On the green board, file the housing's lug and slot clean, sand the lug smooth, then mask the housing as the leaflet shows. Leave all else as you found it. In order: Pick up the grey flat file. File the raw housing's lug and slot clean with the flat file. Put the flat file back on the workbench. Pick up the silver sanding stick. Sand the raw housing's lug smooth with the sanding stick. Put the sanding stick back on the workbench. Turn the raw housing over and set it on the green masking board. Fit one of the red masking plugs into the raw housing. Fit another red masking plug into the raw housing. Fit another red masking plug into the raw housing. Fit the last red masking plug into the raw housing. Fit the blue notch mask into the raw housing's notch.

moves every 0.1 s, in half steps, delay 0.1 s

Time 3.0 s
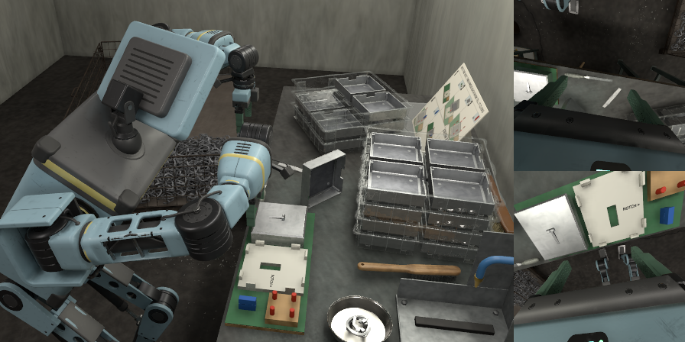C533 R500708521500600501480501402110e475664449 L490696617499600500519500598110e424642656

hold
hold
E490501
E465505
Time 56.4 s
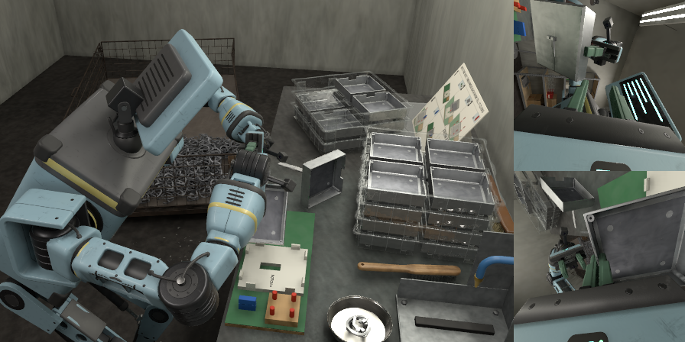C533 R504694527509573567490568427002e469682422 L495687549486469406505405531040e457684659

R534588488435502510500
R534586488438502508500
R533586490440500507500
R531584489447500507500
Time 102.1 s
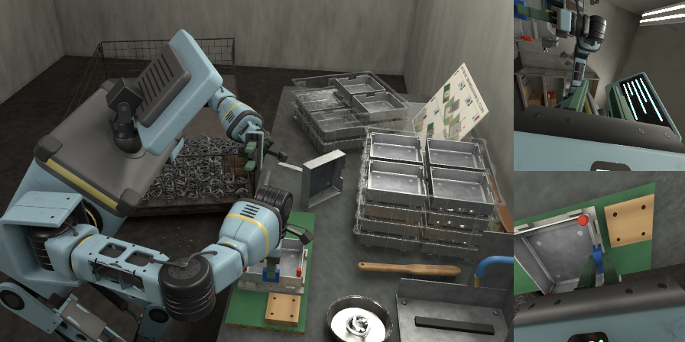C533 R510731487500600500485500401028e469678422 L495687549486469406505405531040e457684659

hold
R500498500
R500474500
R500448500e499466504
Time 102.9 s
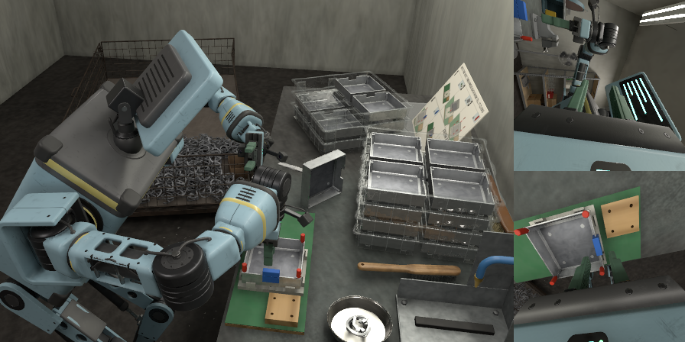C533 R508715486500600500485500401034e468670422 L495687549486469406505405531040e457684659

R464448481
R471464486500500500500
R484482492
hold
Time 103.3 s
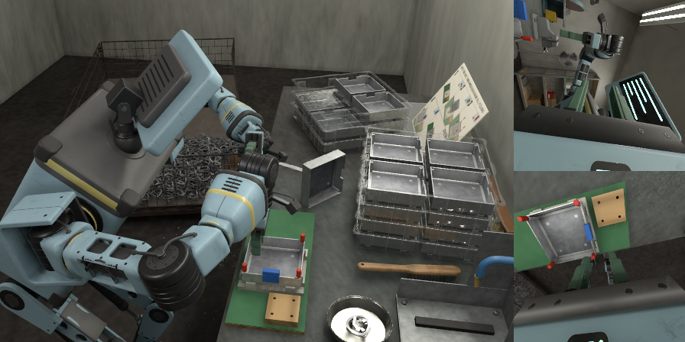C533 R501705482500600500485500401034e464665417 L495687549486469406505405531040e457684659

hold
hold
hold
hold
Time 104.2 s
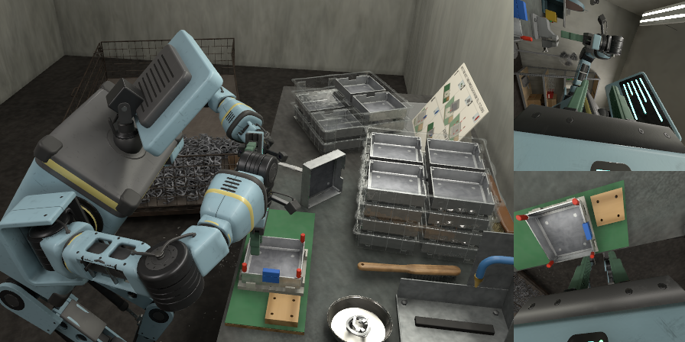C533 R501705482500600500485500401034e463664416 L495687549486469406505405531040e457684659

done
